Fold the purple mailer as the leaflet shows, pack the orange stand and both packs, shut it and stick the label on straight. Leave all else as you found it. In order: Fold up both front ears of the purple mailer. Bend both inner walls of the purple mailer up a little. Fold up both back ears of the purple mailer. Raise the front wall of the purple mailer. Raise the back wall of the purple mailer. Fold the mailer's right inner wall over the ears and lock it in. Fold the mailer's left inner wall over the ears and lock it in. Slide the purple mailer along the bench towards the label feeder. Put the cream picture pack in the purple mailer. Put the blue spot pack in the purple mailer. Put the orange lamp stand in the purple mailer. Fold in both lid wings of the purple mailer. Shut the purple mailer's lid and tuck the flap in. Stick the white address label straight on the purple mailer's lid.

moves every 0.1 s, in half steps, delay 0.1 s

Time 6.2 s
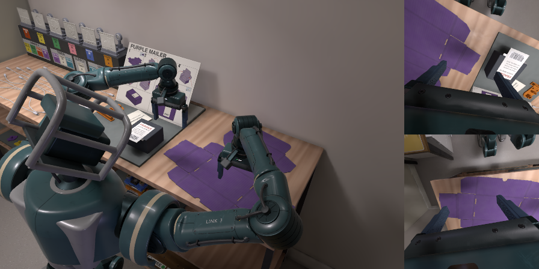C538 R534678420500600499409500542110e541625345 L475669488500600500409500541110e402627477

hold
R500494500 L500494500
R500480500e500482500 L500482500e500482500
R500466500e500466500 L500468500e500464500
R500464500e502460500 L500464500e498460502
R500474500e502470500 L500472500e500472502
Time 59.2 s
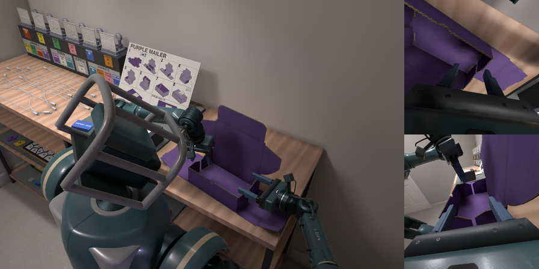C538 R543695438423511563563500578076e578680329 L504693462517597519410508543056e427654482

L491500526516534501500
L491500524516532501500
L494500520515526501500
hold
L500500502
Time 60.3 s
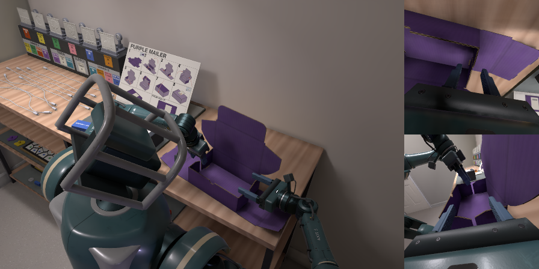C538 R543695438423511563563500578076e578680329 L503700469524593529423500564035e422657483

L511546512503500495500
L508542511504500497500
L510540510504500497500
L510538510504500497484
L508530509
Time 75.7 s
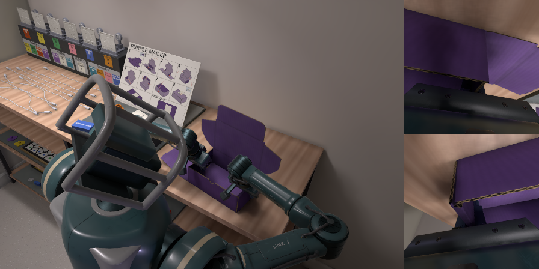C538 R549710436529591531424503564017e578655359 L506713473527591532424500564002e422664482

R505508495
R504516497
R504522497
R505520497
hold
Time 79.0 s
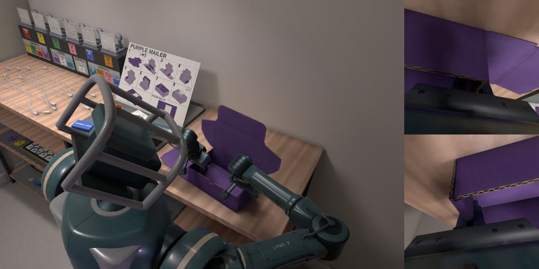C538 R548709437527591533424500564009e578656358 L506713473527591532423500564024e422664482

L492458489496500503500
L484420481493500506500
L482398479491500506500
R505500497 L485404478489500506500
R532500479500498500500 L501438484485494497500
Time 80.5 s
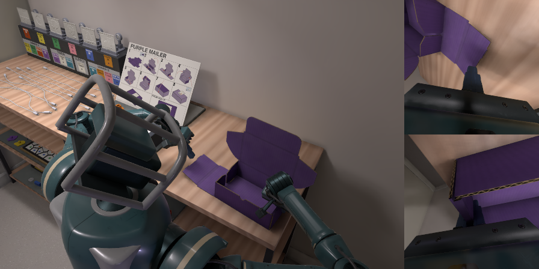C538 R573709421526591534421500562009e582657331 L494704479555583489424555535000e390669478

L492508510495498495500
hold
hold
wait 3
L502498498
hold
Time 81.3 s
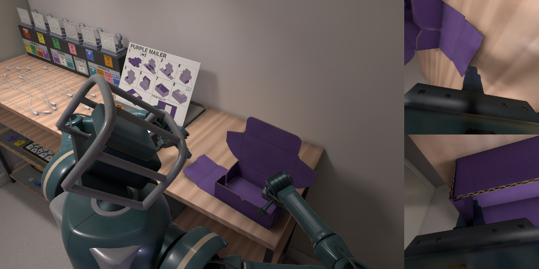C538 R573709421526591534421500562009e582657331 L493705480557581488425558533000e388670477

hold
hold
L501532496e498504498
L508558488500500498500e502514498
L529546472497500496500e517518503
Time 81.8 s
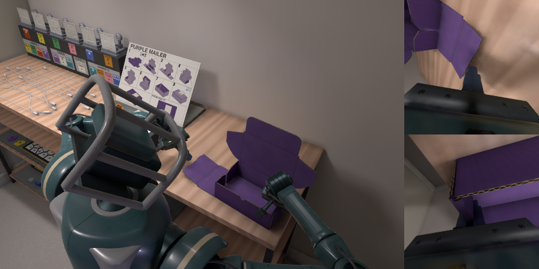C538 R573709421526591534421500562009e582657331 L494711479558581488426558533000e388671477

L550514457497500496500
L563494450497500495500
R498500500500500500500 L561490449495502495500
L552480453491508494500
L536454474488512490514
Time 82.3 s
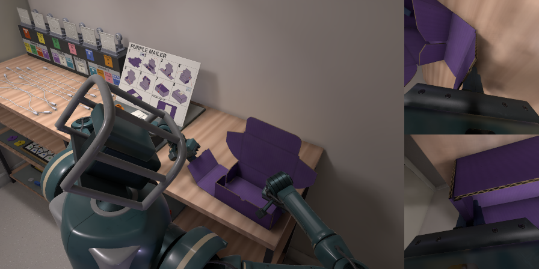C538 R573709421526591533421500562009e582656331 L508710468561577482429563532000e399674479

L525440481485516485500
L528448478482520479532
L536460474481522477500
R500500502 L539468470482522479540
L546478464487522484540
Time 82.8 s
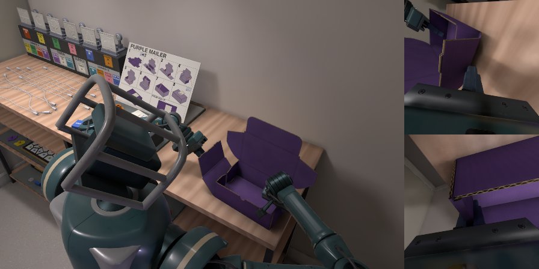C538 R573709421526591533421500562009e582656331 L516698461567562460447579532000e405677480

L549486461492522491540
L551490461497516495540
L550492463502510498533
L539498472507502505500
L528500478513498512500
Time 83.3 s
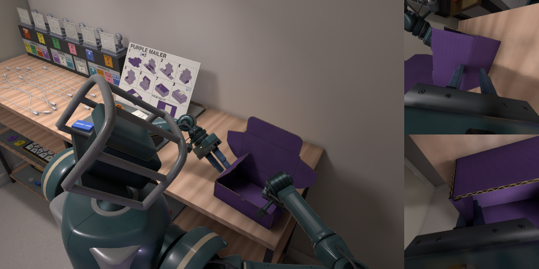C538 R574709421526591534422499562009e582657330 L528695453564559450454581537044e420679480

L519504482520494516500
L510506490526492519500e532450508
Re498492502 L507506493529490521500
L505508497529490523500
L506510499531492520500
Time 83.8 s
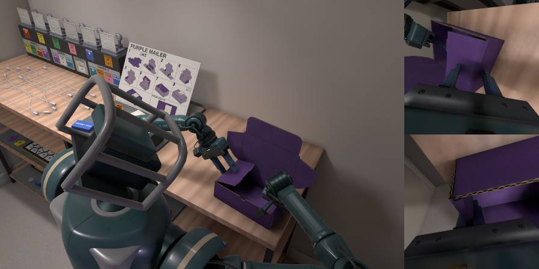C538 R574709421527591533421500562009e582655331 L531696450555578470439562549050e429667481

L506510501532492518500
L506510501532492518500
L507510503532492518500
L507512503532492516500
L507514505531492514500
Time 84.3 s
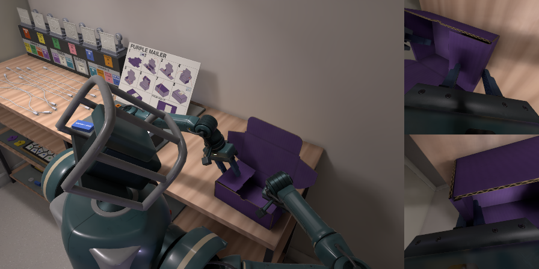C538 R574709421527591533422500563009e582655331 L532697450542591497427535559050e440657479

L507516505533494514500
L507520507533494514500
L508532509533496510500
L508546511530496506460
L502556512524498507460
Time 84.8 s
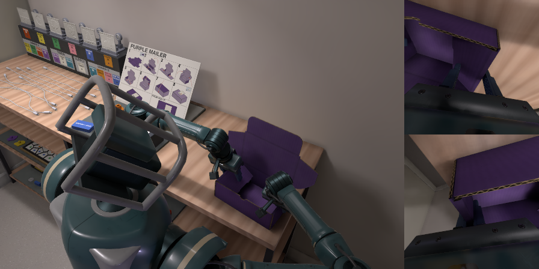C538 R574709421527591533422500563009e582655331 L534703452531591526422509562050e451652473

L494554511517500511490
L491538508506500509490
L488518511501500504490
L484500513500500500468
L488494513500500498500
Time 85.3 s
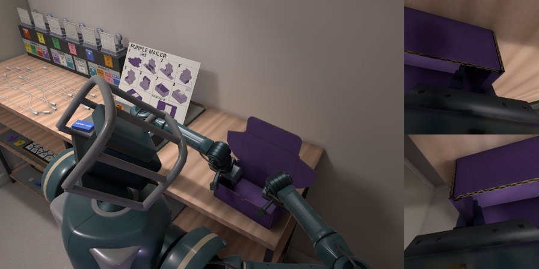C538 R573709421526591533422500562009e582655331 L532709454526591533422500562029e453653472

L492496510
hold
hold
hold
L500498500
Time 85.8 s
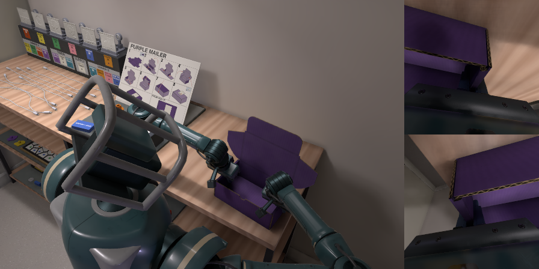C538 R574709421527591533422500562009e582655331 L530709455526591533422501562009e451653474

hold
L500498500502500502507
L495500505505500503500
L490504510506500507500
L490508510
L495514505
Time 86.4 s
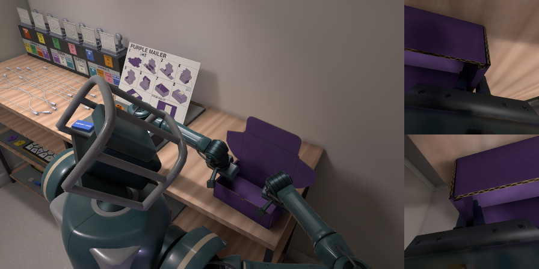C538 R573709421526591534422500562009e582655331 L529709456524591535422497562017e451652474

L495524503
L495532503
L495530505
L495532505
L495538505
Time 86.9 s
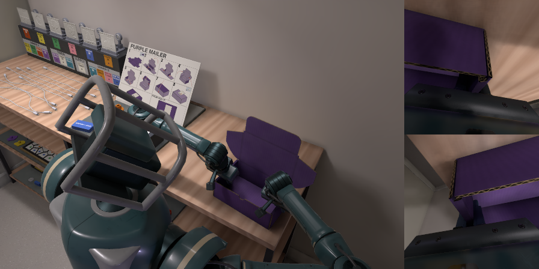C538 R573709421526591533422500562009e582655331 L529712456524591534422497562017e451654474

L497542505
L500540502
L504540501
L506538501
hold
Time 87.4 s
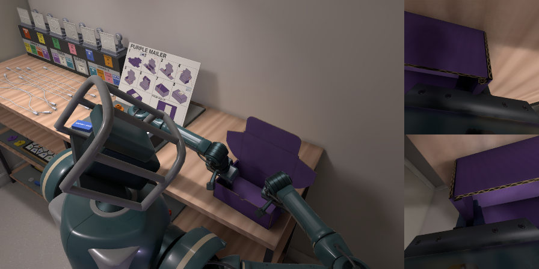C538 R573709421526591533422500562009e582656331 L529713455523592532422498563016e451655474

L505538503508498500500
hold
hold
L506532501508498500509
L510504498505498497500
L515476495503498493500
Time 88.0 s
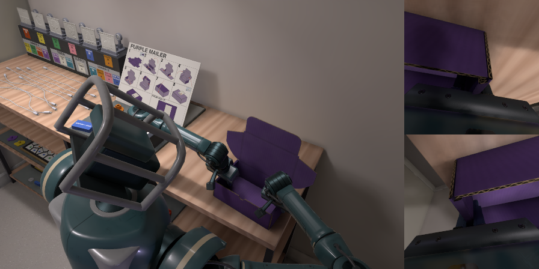C538 R573709421526591533422500562009e582656331 L530712455524592531423499563025e451655474

L512472498
L504482499
hold
hold
hold
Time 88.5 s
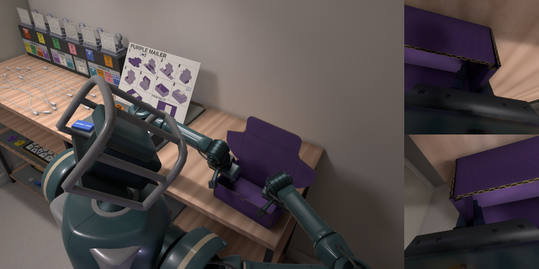C538 R573709421526591534421500562009e582655331 L531708454526591533422500562026e452653473

hold
L500508500
L502514500500498500490
L498512502500498500483
L495502505500500500500
L495498503
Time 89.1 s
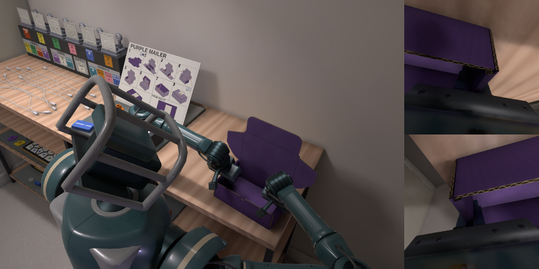C538 R574709421527591533422500562009e582655331 L531710455526591533421500562010e451653473

L496498501500500500497
L498496500
hold
hold
L502500500
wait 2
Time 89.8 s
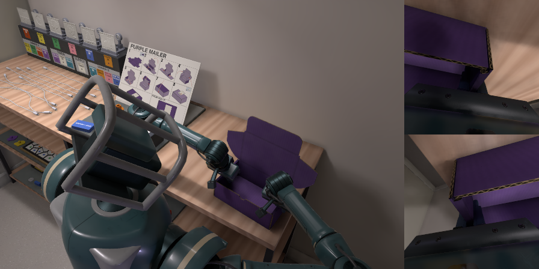C538 R573709421526591533422500562009e582655331 L530709455526591534421500562009e451653474

L495500503503500504508
L489500508506500507500
L489504508
L493508506
L495518505
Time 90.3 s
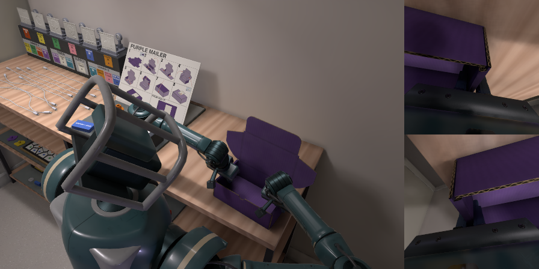C538 R573709421526591534422500562009e582655331 L529709456524590535422496562017e451652474

L495526505500500502500
L495524505
hold
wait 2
L491506508
L490502510
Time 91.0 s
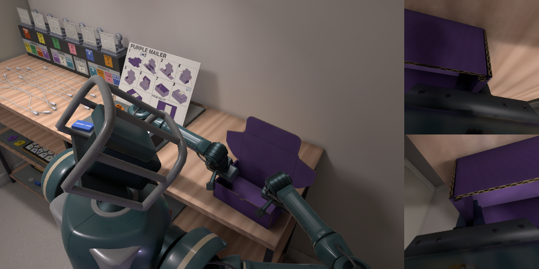C538 R573709421526591534422500562009e582655331 L529711456524590535422497562017e451654474

hold
hold
L495510507
L495518505
L493520507
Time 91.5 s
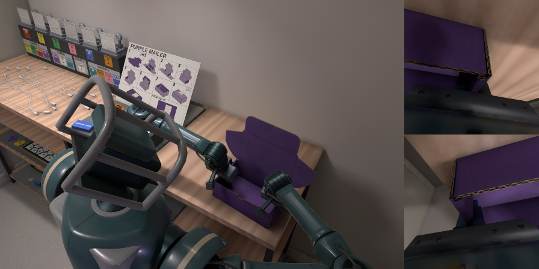C538 R572709422526591534422500562009e582655332 L528711456524591535422497562017e451654474

L493520507
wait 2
L495526505
L497530505
L497536505
L499540504
L502540500
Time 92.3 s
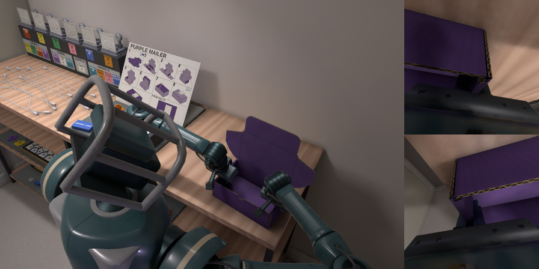C538 R572709422526591533422500562009e582655332 L528712456524591534422498562017e450654474

L505538497
L508538498
hold
hold
hold
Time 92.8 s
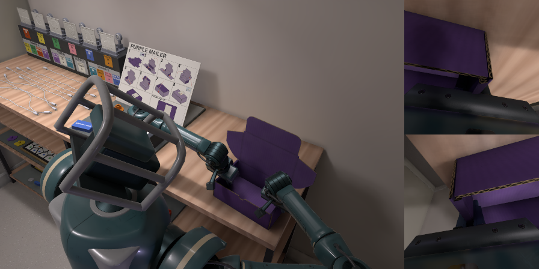C538 R573709421526591533422500562009e582656331 L529712455524592532422498563017e451655474

R504500499500498500510
R506500499500498500508
L503536504
hold
R502504502
hold
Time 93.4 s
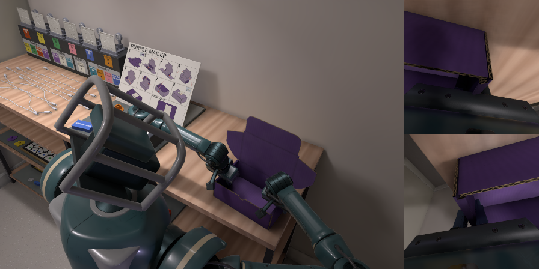C538 R573709421526590534421500562017e582656330 L529712455524592532422498563017e451655474

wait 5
R505504503
R505506505
hold
hold
R504502501
L503534504
L501514504
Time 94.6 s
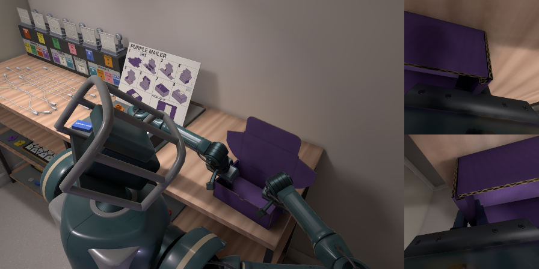C538 R574709421526590534421500562017e582656331 L529712455524592532422498563017e451655474

L499492506
L499488506
L499490504
hold
hold
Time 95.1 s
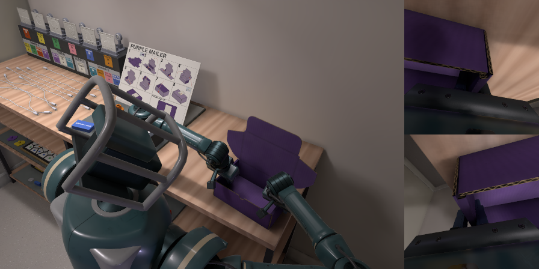C538 R574709421526591534421499562017e582656331 L529710456523591535422496562017e451653473

L495500505
L490500510
hold
hold
hold
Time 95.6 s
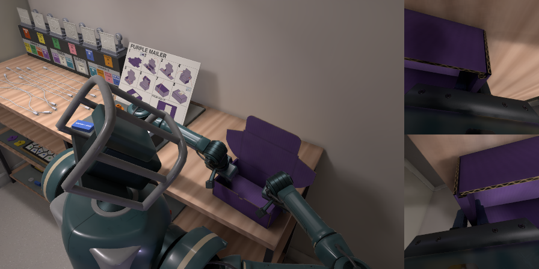C538 R573709422526590534421499562018e582656331 L528710457524591535422496562018e450653474

R509502494495500495500 L491502508503500504500
R511502492492500491500 L490504510505500505500
R511502492 L490510510
L492516510503498504500
L491520508
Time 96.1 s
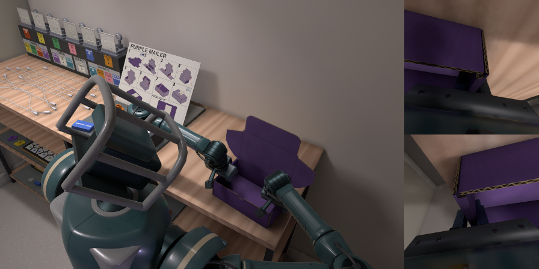C538 R573709421528591532421503561019e582655332 L528711457523590536422495563018e450653474

L492522510
hold
hold
L490532510
L492542510
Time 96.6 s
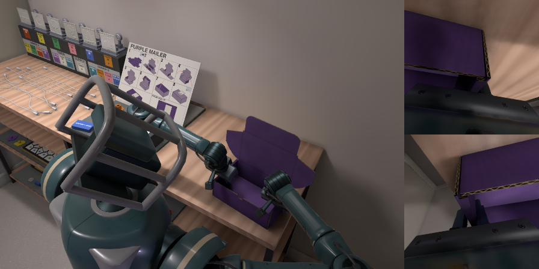C538 R573710421528591532421503561018e582655332 L528711457524590535422496563018e450654474

L491542508
R511502496 L495540507
R509502496 L497540505
L499540504
R508502498 L501540504
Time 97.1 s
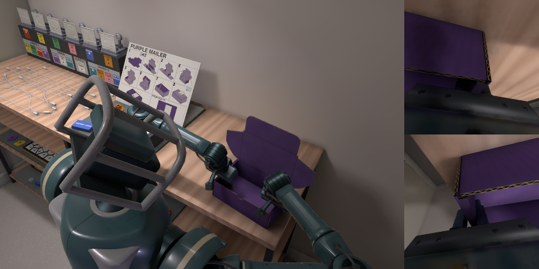C538 R573710421528591532421503561018e582655332 L528712456523591535422496563017e451654474

L502538502
R506502501 L506538501
L508538498
hold
R504502501
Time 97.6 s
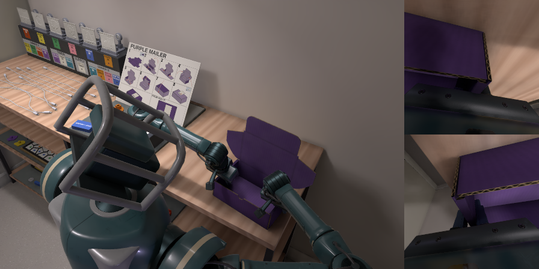C538 R573709421529590531421504562017e582655333 L528713456522592534423496563017e451654473

hold
hold
R501502504503500504500 L510504498503496495507
R499502506506500507500 L515476493498496490500
L513470495
R496496501 L504482499503498495500
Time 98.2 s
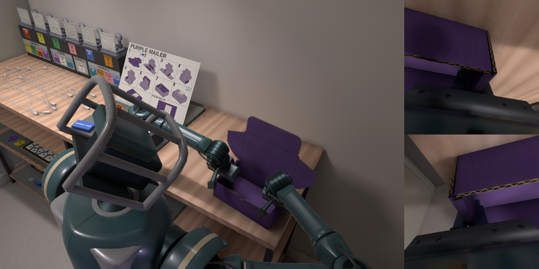C538 R574710422526591533421500562017e582656331 L530709455525591532422500562024e451653474

hold
R500502500
hold
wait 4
R498500498
hold
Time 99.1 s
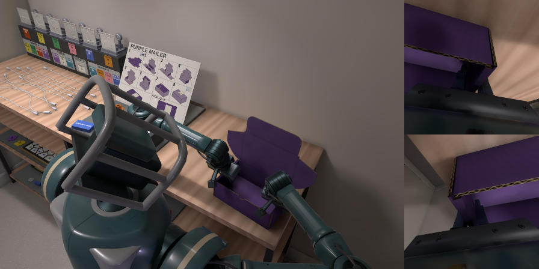C538 R573710422526591533421500562017e582656332 L530709455526591533421500562024e451653474

hold
hold
R500500500500500502491 L498502500500500500484
R500500498
L498502500
R498500502 L497500505
